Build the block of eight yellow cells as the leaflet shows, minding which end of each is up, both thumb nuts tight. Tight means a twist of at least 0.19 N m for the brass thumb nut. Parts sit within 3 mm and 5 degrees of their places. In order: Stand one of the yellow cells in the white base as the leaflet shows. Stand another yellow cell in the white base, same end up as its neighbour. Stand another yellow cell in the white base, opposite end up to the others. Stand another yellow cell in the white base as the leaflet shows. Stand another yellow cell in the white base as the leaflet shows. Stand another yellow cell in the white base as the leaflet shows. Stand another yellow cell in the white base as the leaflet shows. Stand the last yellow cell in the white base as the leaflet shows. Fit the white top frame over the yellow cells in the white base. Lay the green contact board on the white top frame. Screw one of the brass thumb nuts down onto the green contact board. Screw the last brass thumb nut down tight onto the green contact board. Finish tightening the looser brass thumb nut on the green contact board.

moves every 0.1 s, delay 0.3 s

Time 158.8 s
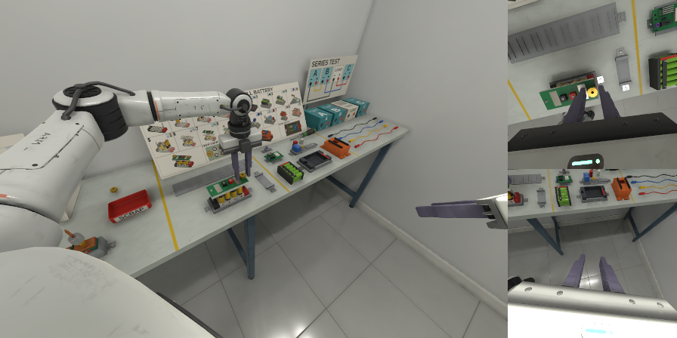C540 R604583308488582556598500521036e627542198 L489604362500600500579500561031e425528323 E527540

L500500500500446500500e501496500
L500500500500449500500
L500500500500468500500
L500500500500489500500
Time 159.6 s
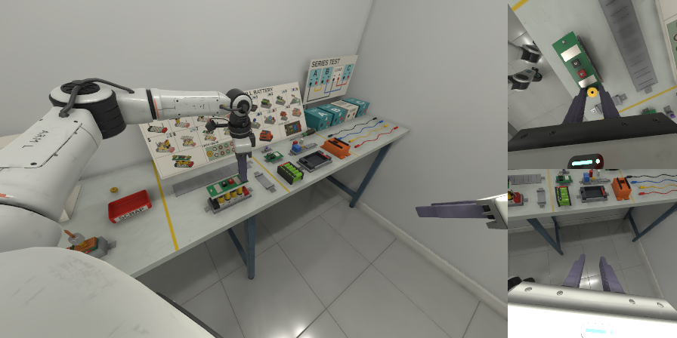C540 R604583308488582556598500521036e627542198 L489604362500600500480500598031e425527323 E527540

hold
L500500500500504500500
L500500500500523500500
L500500500500544500500
L500500500500553500500
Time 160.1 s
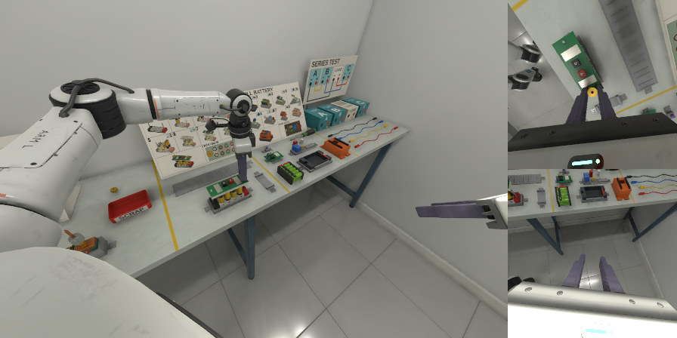C540 R604583308488582556598500521036e627542198 L489604362500600500480500598024e425527323 E527540

L500500500500554500500
L500500500500555500500e501498500
L500500500500555500500
L500500500500555500500
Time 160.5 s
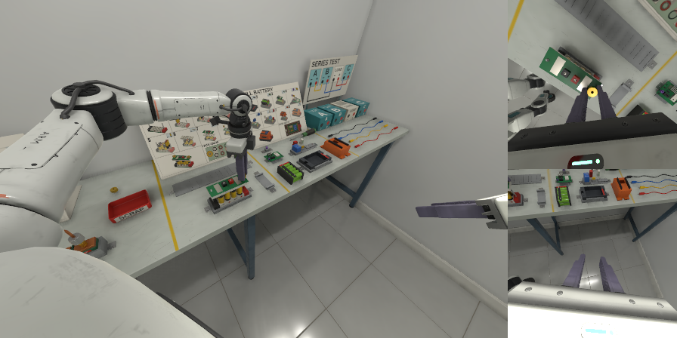C540 R604583308488582556598500521036e627542198 L489604362500600500534500594024e425528323 E527540

L500500500500555500500
L500500500500555500500
L500500500500555500500
L500500500500555500500
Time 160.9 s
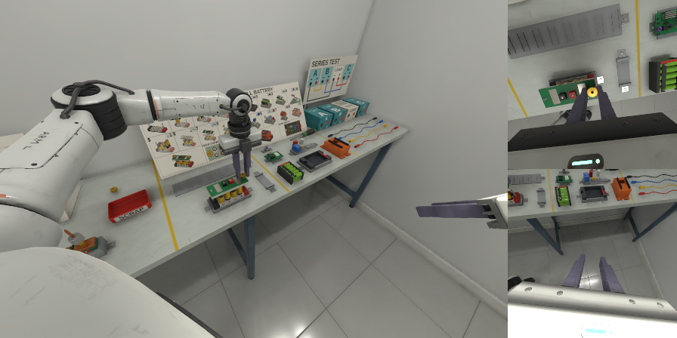C540 R604583308488582556598500521036e627542198 L489604362500600500596500529024e425529323 E527540

L500500500500555500500
L500500500500555500500e500500500
L500500500500555500500
L500500500500555500500
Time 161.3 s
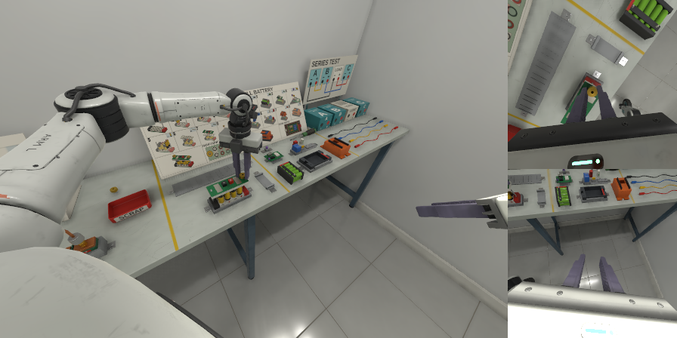C540 R604583308488582556598500521036e627542198 L489604362500600500586500449024e425530323 E527540

L500500500500555500500
L500500500500555500500
L500500500500555500500e498499499
L500500500500555500500
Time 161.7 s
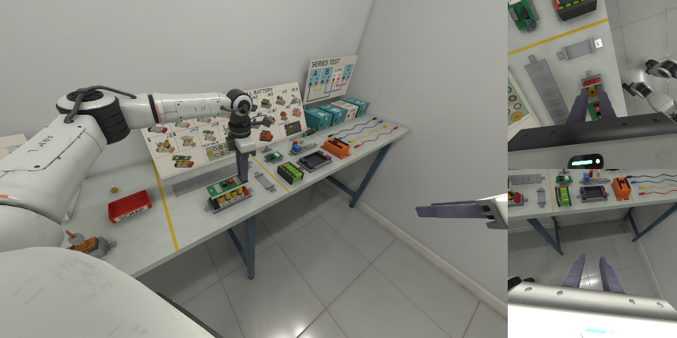C540 R604583308488582556598500521036e627542198 L489604362500600500530500405024e425531323 E527540

L500500500500554500500
L500500500500554500500
L500500500500555500500
L500500500500555500500
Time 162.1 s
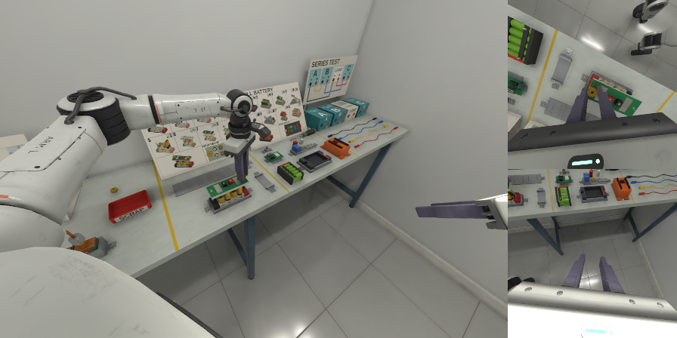C540 R604583308488582556598500521036e627542198 L489604362500600500442500419024e425532323 E527540

L500500500500555500500e500500500
L500500500500555500500
L500500500500555500500
L500500500500555500500
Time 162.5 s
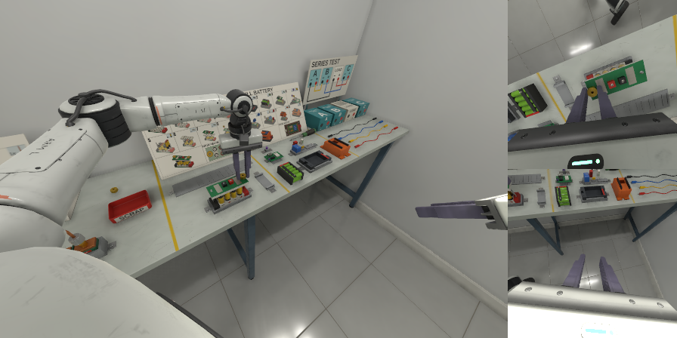C540 R604583308488582556598500521036e627542198 L489604362500600500401500488024e424532323 E527540

L500500500500551500500
L500500500500532500500
hold
L500500500500502500500
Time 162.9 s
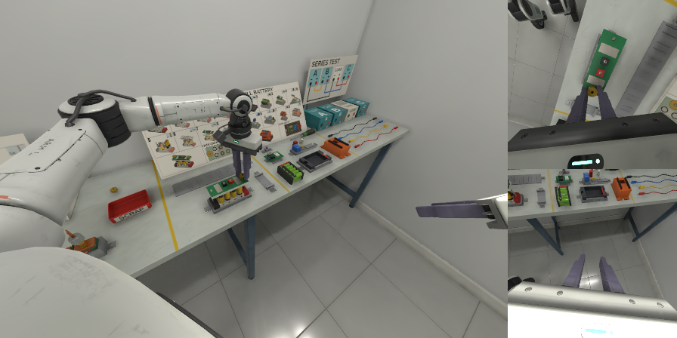C540 R604583308488582556598500521036e627542198 L489604362500600500424500564024e424533323 E527540

hold
hold
L500500500500500500511
hold
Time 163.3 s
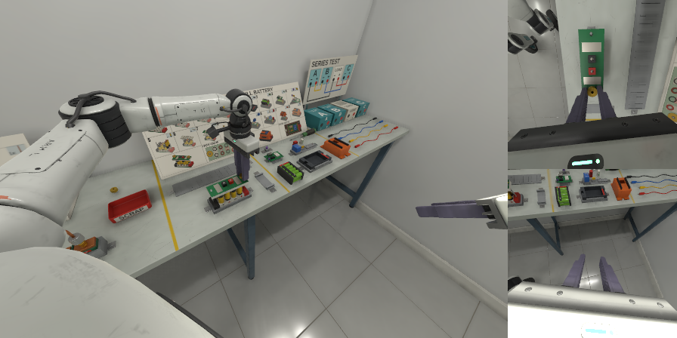C540 R604583308488582556598500521036e627542198 L489604362500600500437500578024e424533323 E527540

hold
hold
hold
hold
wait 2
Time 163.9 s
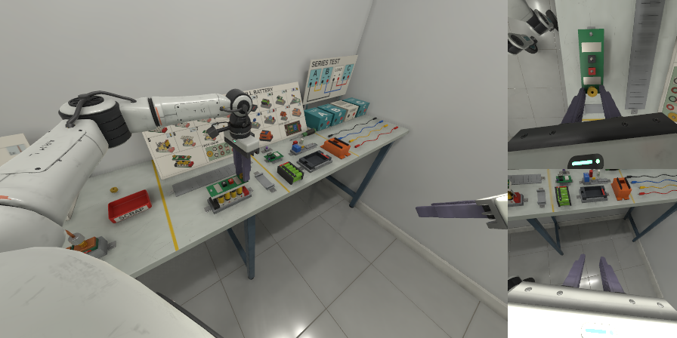C540 R604583308488582556598500521036e627542198 L489604362500600500437500578035e424533323 E527540

L500491500e501492500
L500481500
L500467500
L499458500500499500500
L497463500500497500500
L491476499499495500500
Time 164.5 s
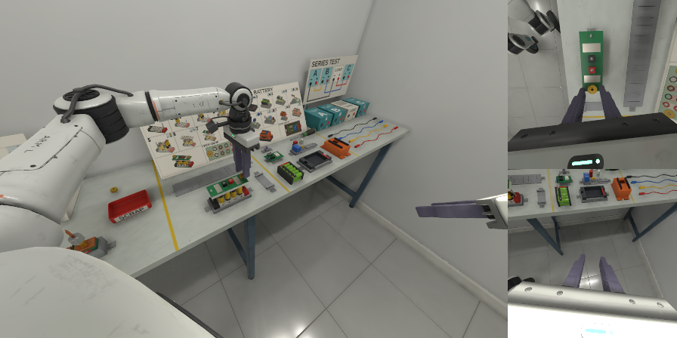C540 R604583308488582556598500521036e627542198 L489596362500600500437500578035e424529323 E527540

L479489500499491500500
L467497501500487500500
L453500501500484501500
L442500501500482500500
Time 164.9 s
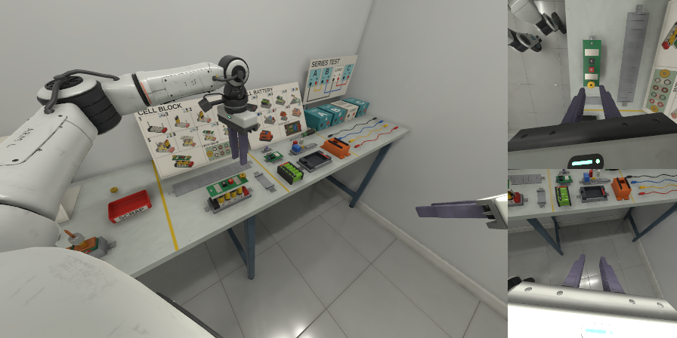C540 R604583308488582556598500521036e627542198 L484585362500600500431500572035e421525321 E527540

L437500501500480500500
L435500501499480500500
L434501501499480501500
L434501501500480501500
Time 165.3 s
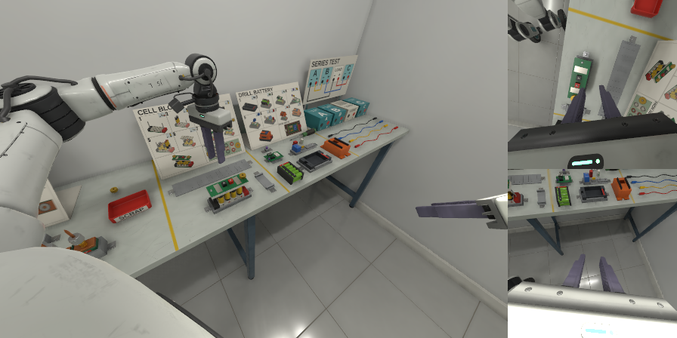C540 R604583308488582556598500521036e627542198 L460584362501600501414500551035e403527314 E527540

L434500501500480501500
L434500501500480500503
L435500502500480500500
L434500501500480501500
